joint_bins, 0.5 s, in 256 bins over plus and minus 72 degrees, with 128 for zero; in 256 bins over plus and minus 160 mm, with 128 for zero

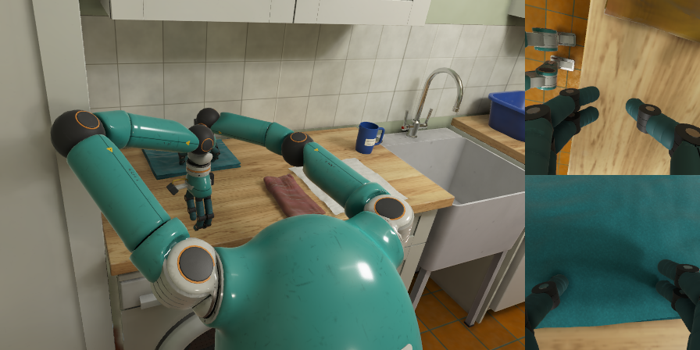R joints 122 24 -88 37 -99 66 -46, 775 -41 33, 53 -6 -85, -2 -100 6, 90, tips 0 -54 146, 12 53 147, -12 53 147. L joints 145 60 -106 117 -62 71 82, 415 89 55, -1 0 -100, 99 11 -1, 26, tips 0 22 146, 12 -21 147, -12 -21 147. Torso joints 400. Camera -460 416 738, 75 -44 -49, -45 -89 10

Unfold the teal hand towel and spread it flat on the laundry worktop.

128 127 128 127 128 128 127 182 128 128 128 128 128 128 128 128 128 128 128 128 128 128 128 128 52 128 128 128 128 128 128 128 128 128 128
